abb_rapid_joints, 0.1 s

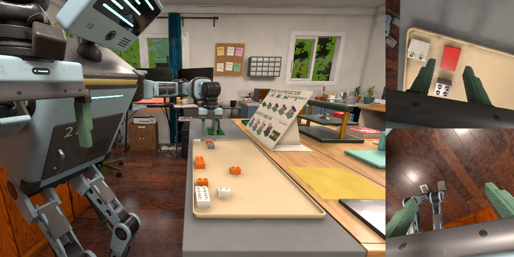R joints 150 65 -94 122 -68 101 -121, 404 -299 1002, -1 0 -100, 0 -100 0, 110. L joints 118 81 -84 122 90 -92 -22, 408 394 859, -1 0 -100, 90 44 -1, 45. Torso joints 331. Base. Camera 689 -438 1097, -39 89 -24, 91 41 1
T_ROB_R: MoveAbsJ [149.6,65.0,-93.9,122.1,-68.4,101.4,-121.1], vmax, fine, tool0;
T_ROB_R: g_MoveTo 110.0;
T_ROB_L: MoveAbsJ [117.5,80.8,-84.2,122.4,90.3,-91.6,-22.2], vmax, fine, tool0;
T_ROB_L: g_MoveTo 45.4;
Set_torso [331.1];
Set_base [0.0,0.0,0.0];

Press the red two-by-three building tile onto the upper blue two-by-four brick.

T_ROB_L: MoveAbsJ [116.9,81.0,-84.5,122.5,89.8,-90.9,-22.3], vmax, fine, tool0;
